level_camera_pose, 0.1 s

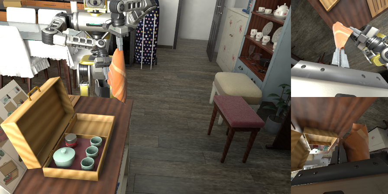R -189 531 1173, 29 72 -63, 87 8 49, 2. L -116 341 1149, 7 99 9, -61 -3 79, 3. Base. Camera 726, 3 48 87, 100 -6 0
R453633543529572437587508549002 L471585537507599509439497579003 B500500500

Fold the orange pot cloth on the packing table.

R446631550523582447577517561004 L474588544500600507450494586006
